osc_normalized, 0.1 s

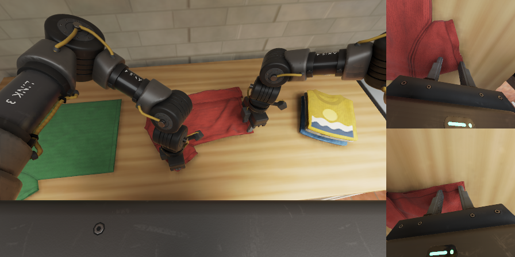R 493 -220 15, 0 0 -100, -97 -23 0, 36. L 339 59 15, 0 0 -100, -97 -23 0, 39. Base. Head 0 60. Camera 116 0 646, 50 0 -87, 0 -100 0

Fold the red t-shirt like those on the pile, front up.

[0.000, 0.000, 0.000, 0.000, 0.000, 0.000, 0.39, 0.000, 0.000, 0.000, 0.000, 0.000, 0.000, 0.26, 0.000, 0.000, 0.000, 0.000, 0.000]
